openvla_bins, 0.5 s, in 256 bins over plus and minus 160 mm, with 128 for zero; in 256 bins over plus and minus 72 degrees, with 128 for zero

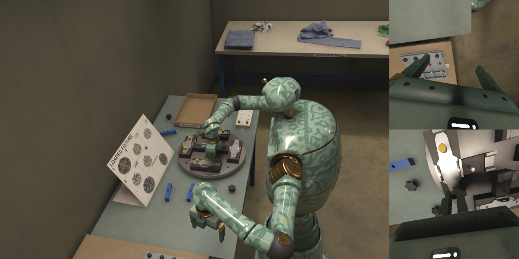R 99 151 1756, 9 79 61, 24 -61 75, 13. L 50 386 1272, 9 79 61, 82 28 -49, 110. Base. Camera 2126, -9 -79 -61

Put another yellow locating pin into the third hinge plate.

130 143 139 128 128 128 0 128 128 128 128 128 128 255 128 128 128
